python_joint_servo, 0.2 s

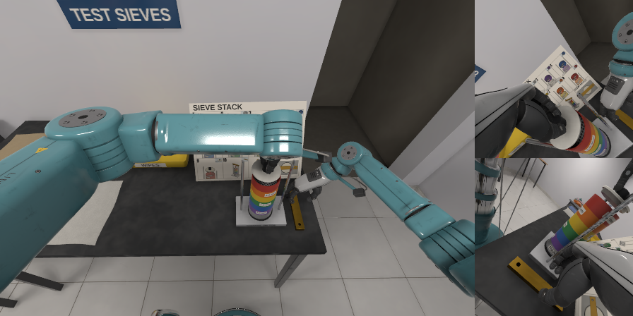R joints 41 31 -40 66 81 -76 -80, 473 -214 847, 0 0 -100, -2 100 0, 42, tips 15 18 124, 21 76 125, 4 76 125. L joints 83 0 -89 93 42 -93 92, 462 -80 1041, 0 0 -100, -100 -2 0, 15, tips 15 -31 125, 21 -61 126, 4 -61 125. Torso joints 393. Base. Head 0 48. Camera 120 0 1448, 67 0 -74, 0 -100 0
right.servo_j([0.707, 0.537, -0.692, 1.148, 1.416, -1.325, -1.405])
right.gripper.move(0.042)
right.move_thumb(0.015, 0.018, 0.124)
right.move_index(0.021, 0.076, 0.125)
right.move_middle(0.004, 0.076, 0.125)
left.servo_j([1.443, 0.002, -1.555, 1.618, 0.727, -1.625, 1.606])
left.gripper.move(0.015)
left.move_thumb(0.015, -0.031, 0.125)
left.move_index(0.021, -0.061, 0.126)
left.move_middle(0.004, -0.061, 0.125)
torso.move(0.393)
base.move(0.000, 0.000, 0.000)
head.move(0.001, 0.839)

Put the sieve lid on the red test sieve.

right.gripper.move(0.043)
left.servo_j([1.436, 0.008, -1.558, 1.629, 0.716, -1.621, 1.617])
left.gripper.move(0.000)
left.move_thumb(0.018, -0.053, 0.117)
left.move_index(0.020, -0.045, 0.120)
left.move_middle(0.004, -0.055, 0.122)
